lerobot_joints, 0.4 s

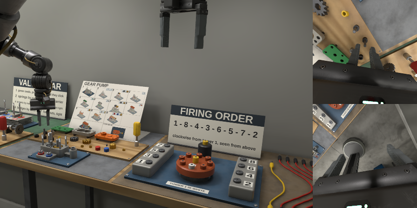R joints -30 147 39 90 -82 46 128, 499 -389 486, 0 0 -100, 0 -100 0, 110. L joints 93 67 -120 109 -64 -7 23, 407 469 82, 0 0 -100, -95 31 0, 26. Torso joints 865. Camera 36 -891 484, 60 77 -22, 79 -61 3
{"right_j1.pos": -30.3, "right_j2.pos": 146.7, "right_j3.pos": 39.1, "right_j4.pos": 90.3, "right_j5.pos": -82.0, "right_j6.pos": 46.2, "right_j7.pos": 128.0, "right_grip.pos": 100, "left_j1.pos": 93.4, "left_j2.pos": 66.7, "left_j3.pos": -120.4, "left_j4.pos": 109.3, "left_j5.pos": -63.9, "left_j6.pos": -7.4, "left_j7.pos": 22.5, "left_grip.pos": 24, "t1.pos": 864.8}

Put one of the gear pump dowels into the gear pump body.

{"right_j1.pos": -30.1, "right_j2.pos": 147.1, "right_j3.pos": 38.9, "right_j4.pos": 89.8, "right_j5.pos": -82.3, "right_j6.pos": 46.6, "right_j7.pos": 127.5, "right_grip.pos": 100, "left_j1.pos": 92.3, "left_j2.pos": 65.0, "left_j3.pos": -124.3, "left_j4.pos": 107.4, "left_j5.pos": -59.0, "left_j6.pos": -8.2, "left_j7.pos": 16.7, "left_grip.pos": 24, "t1.pos": 861.7}
